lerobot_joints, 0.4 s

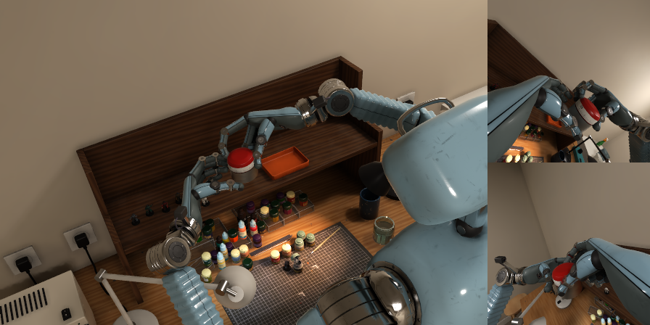R joints 69 38 -41 98 89 -47 47, 495 153 536, -47 64 -61, 76 64 8, 57, tips 15 52 129, 27 125 128, 6 125 128, -10 64 58, -22 63 51. L joints 17 29 24 111 94 -66 49, 499 189 501, -13 -99 0, -99 13 0, 84, tips 16 -39 127, 25 -140 128, 6 -140 127, -11 -139 122, -28 -141 106. Torso joints 501. Camera -303 479 1234, 71 -29 -64, -45 -89 -10
{"right_j1.pos": 69.3, "right_j2.pos": 37.8, "right_j3.pos": -40.7, "right_j4.pos": 98.3, "right_j5.pos": 89.4, "right_j6.pos": -46.7, "right_j7.pos": 46.5, "right_grip.pos": 53, "right_thumb_x.pos": 15.5, "right_thumb_y.pos": 51.6, "right_thumb_z.pos": 128.8, "right_index_x.pos": 26.5, "right_index_y.pos": 125.4, "right_index_z.pos": 127.8, "right_middle_x.pos": 6.3, "right_middle_y.pos": 124.5, "right_middle_z.pos": 127.6, "right_ring_x.pos": -10.1, "right_ring_y.pos": 64.3, "right_ring_z.pos": 57.9, "right_little_x.pos": -22.2, "right_little_y.pos": 62.8, "right_little_z.pos": 50.6, "left_j1.pos": 16.7, "left_j2.pos": 29.3, "left_j3.pos": 24.0, "left_j4.pos": 110.8, "left_j5.pos": 93.7, "left_j6.pos": -66.2, "left_j7.pos": 48.8, "left_grip.pos": 78, "left_thumb_x.pos": 16.1, "left_thumb_y.pos": -39.1, "left_thumb_z.pos": 127.2, "left_index_x.pos": 24.8, "left_index_y.pos": -139.5, "left_index_z.pos": 127.6, "left_middle_x.pos": 6.4, "left_middle_y.pos": -140.1, "left_middle_z.pos": 127.2, "left_ring_x.pos": -11.3, "left_ring_y.pos": -139.1, "left_ring_z.pos": 122.3, "left_little_x.pos": -27.5, "left_little_y.pos": -141.4, "left_little_z.pos": 106.3, "t1.pos": 501.2}

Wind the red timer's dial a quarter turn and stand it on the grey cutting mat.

{"right_j1.pos": 69.3, "right_j2.pos": 37.8, "right_j3.pos": -40.7, "right_j4.pos": 98.3, "right_j5.pos": 89.4, "right_j6.pos": -46.7, "right_j7.pos": 46.6, "right_grip.pos": 39, "right_thumb_x.pos": 16.2, "right_thumb_y.pos": 69.1, "right_thumb_z.pos": 127.6, "right_index_x.pos": 24.5, "right_index_y.pos": 109.6, "right_index_z.pos": 126.5, "right_middle_x.pos": 6.6, "right_middle_y.pos": 109.4, "right_middle_z.pos": 124.4, "right_ring_x.pos": -10.5, "right_ring_y.pos": 64.8, "right_ring_z.pos": 57.9, "right_little_x.pos": -21.6, "right_little_y.pos": 62.7, "right_little_z.pos": 50.3, "left_j1.pos": 16.2, "left_j2.pos": 27.7, "left_j3.pos": 21.2, "left_j4.pos": 114.8, "left_j5.pos": 90.2, "left_j6.pos": -63.9, "left_j7.pos": 51.9, "left_grip.pos": 65, "left_thumb_x.pos": 16.2, "left_thumb_y.pos": -46.5, "left_thumb_z.pos": 127.8, "left_index_x.pos": 24.8, "left_index_y.pos": -131.2, "left_index_z.pos": 127.6, "left_middle_x.pos": 6.3, "left_middle_y.pos": -131.2, "left_middle_z.pos": 127.1, "left_ring_x.pos": -11.2, "left_ring_y.pos": -131.7, "left_ring_z.pos": 122.3, "left_little_x.pos": -27.5, "left_little_y.pos": -133.8, "left_little_z.pos": 106.4, "t1.pos": 501.2}
